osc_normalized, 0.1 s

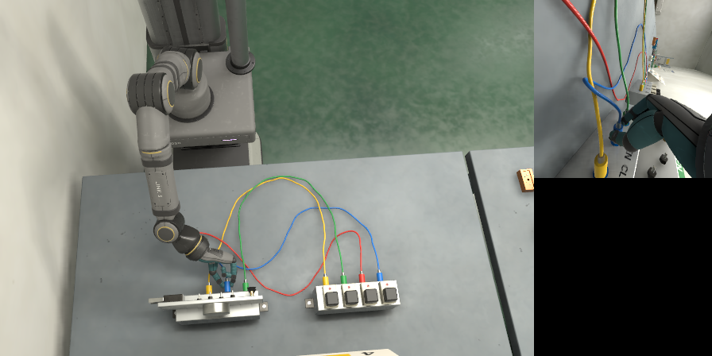R 597 91 48, 77 10 -63, -13 99 -1, 2, tips 15 29 104, 13 49 105, 6 38 52. Base. Camera 814 174 1282, -37 3 -93, 7 100 0

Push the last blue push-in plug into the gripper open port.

[0.000, 0.000, 0.000, 0.000, 0.000, 0.000, 1.00, 0.000, 0.000, 0.000, 0.000, 0.000, -0.006, 0.000, 0.000, 0.000, 0.000, 0.000, 0.000]
